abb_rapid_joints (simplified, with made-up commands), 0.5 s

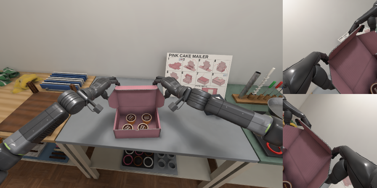R joints 64 50 -72 103 20 -24 54, 599 -121 959, 53 32 -79, 68 41 61, 63, tips 15 6 125, 23 83 125, 6 85 125, -10 40 66, -21 39 59. L joints 47 41 -47 101 39 -29 20, 604 111 959, 52 -34 -78, -65 43 -62, 66, tips 15 -5 125, 24 -85 126, 6 -87 126, -10 -40 66, -21 -39 60. Torso joints 284. Base. Head -3 39. Camera 102 -4 1381, 75 -4 -67, -5 -100 0
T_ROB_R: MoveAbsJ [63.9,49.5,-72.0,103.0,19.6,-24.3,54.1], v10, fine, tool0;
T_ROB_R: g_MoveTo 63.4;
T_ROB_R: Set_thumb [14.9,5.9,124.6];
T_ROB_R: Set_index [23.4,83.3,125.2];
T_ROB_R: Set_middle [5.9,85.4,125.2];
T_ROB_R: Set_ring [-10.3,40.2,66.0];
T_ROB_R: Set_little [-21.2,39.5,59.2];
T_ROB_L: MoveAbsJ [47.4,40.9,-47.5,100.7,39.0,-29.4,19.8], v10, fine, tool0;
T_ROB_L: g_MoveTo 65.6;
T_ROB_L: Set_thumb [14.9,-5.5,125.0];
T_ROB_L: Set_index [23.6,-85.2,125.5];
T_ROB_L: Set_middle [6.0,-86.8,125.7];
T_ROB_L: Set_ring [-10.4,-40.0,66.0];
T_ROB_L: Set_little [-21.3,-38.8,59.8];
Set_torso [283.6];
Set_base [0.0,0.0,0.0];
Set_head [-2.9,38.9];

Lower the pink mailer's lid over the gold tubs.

T_ROB_R: MoveAbsJ [67.1,49.1,-75.4,100.9,23.9,-22.2,51.8], v30, fine, tool0;
T_ROB_R: g_MoveTo 49.7;
T_ROB_R: Set_thumb [14.9,17.8,124.5];
T_ROB_R: Set_index [23.4,75.7,125.2];
T_ROB_R: Set_middle [5.8,78.2,125.1];
T_ROB_R: Set_ring [-9.9,40.4,65.7];
T_ROB_R: Set_little [-21.8,39.5,58.7];
T_ROB_L: MoveAbsJ [50.5,41.2,-50.4,98.6,43.9,-28.8,16.7], v30, fine, tool0;
T_ROB_L: g_MoveTo 50.9;
T_ROB_L: Set_thumb [14.8,-16.9,124.7];
T_ROB_L: Set_index [23.6,-78.1,125.5];
T_ROB_L: Set_middle [6.0,-79.4,124.8];
T_ROB_L: Set_ring [-10.4,-40.0,65.0];
T_ROB_L: Set_little [-21.3,-38.8,58.8];
Set_base [0.0,-0.1,0.0];
